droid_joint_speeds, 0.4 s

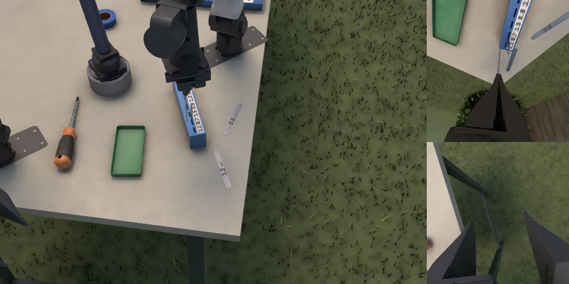R joints -34 -8 124 58 61 108, 346 -349 115, 36 35 -87, 65 -76 -4, 75. L joints 52 4 90 73 98 32, 252 58 165, 26 -9 -96, 33 94 0, 0. Camera 898 -306 970, -50 34 -80, 55 83 0

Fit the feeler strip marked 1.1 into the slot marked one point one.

[0.00, 0.00, 0.00, 0.00, 0.00, 0.00, 0.00, -0.14, -0.05, 0.20, -0.19, -0.06, -0.13, 1.00]
